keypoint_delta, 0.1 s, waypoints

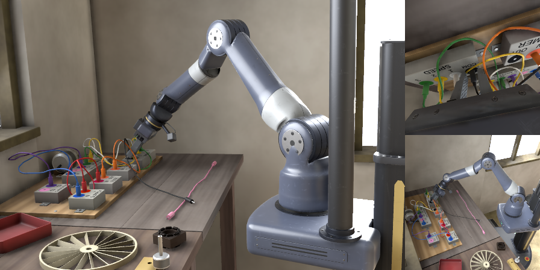R -251 394 1666, -61 79 12, -20 0 -98, 24. Base. Camera 458, -1 20 98, 100 4 0

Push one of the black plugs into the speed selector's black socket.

R514481497500501501500501501 B501500501
